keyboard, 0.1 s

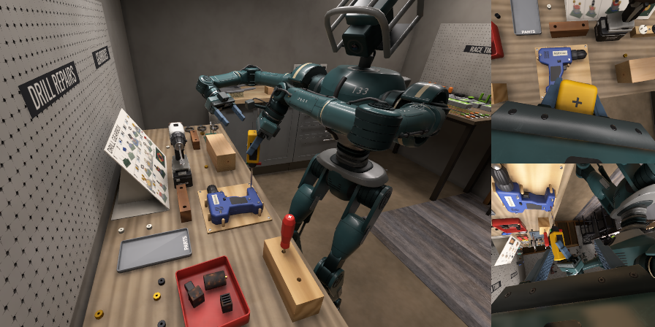R -36 323 904, 62 50 -60, 69 1 72, 78. L 27 359 733, -48 88 1, 1 0 100, 42. Base. Camera 592, 1 50 87, 100 -3 0

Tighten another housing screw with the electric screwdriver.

L> w5 e1 x10
